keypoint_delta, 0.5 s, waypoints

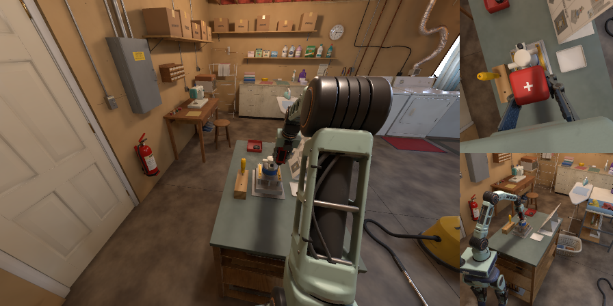R 262 468 641, 6 94 34, 98 0 -18, 41. Base. Camera 741, 0 56 83, 100 0 0

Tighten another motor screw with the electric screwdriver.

R530511511511500498492500501 B500500500
